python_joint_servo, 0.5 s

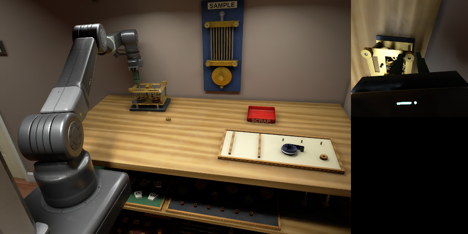R joints -14 75 18 0 86 89, 817 116 125, 0 0 -100, 97 25 0, 30. Torso joints 533. Base. Camera -379 -474 592, 84 28 -47, 27 -96 -8
arm.servo_j([-0.238, 1.313, 0.317, -0.001, 1.507, 1.556])
arm.gripper.move(0.030)
torso.move(0.533)
base.move(0.000, 0.000, 0.000)

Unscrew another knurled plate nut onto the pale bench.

arm.servo_j([-0.238, 1.315, 0.313, -0.001, 1.511, 1.551])
arm.gripper.move(0.000)
